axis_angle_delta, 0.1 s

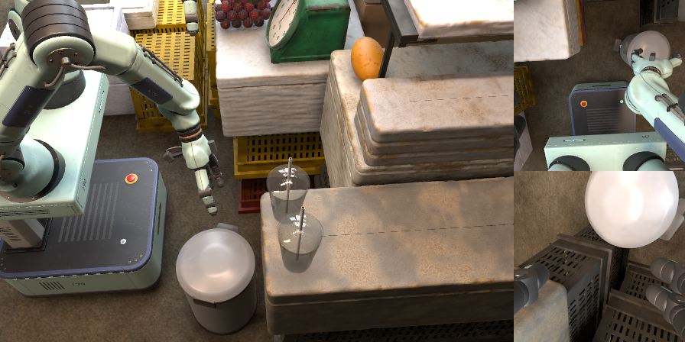R 528 -217 654, 21 -41 -89, 0 91 -42, 101, tips 0 -63 177, 15 61 178, -15 61 178. L 532 1 1097, 0 0 -100, 0 -100 0, 152, tips 0 92 177, 15 -91 178, -15 -91 178. Camera 632 -864 1649, 2 58 -81, 100 -6 -2

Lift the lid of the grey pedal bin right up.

right position: 0.2 2.4 -4.6; rotation: -0.81 -0.57 0.12 4.3; gripper: 10.2; thumb: 0.0 0.0 0.0; index: 0.0 0.1 0.0; middle: 0.0 0.1 0.0
left position: 0.0 0.0 0.0
